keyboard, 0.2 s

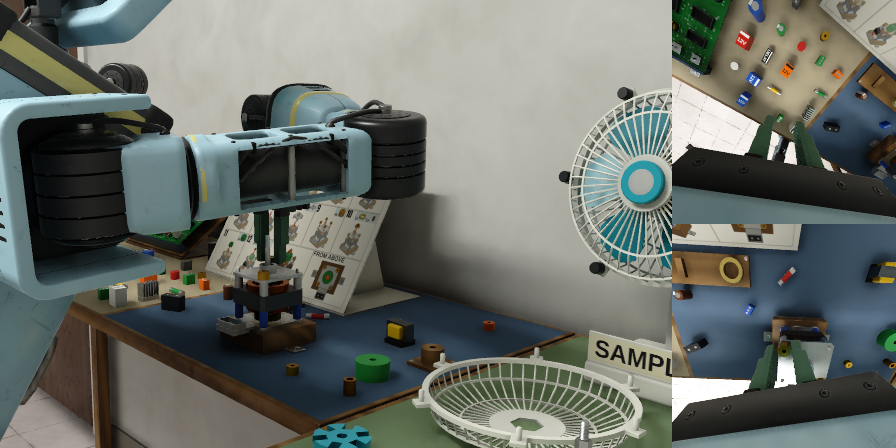R -96 249 1175, 0 100 0, 85 0 -53, 22. L -380 199 1407, 0 100 0, 88 0 -47, 29. Base. Camera 371, 0 17 99, 100 -1 0

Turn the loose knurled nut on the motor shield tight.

R> q25
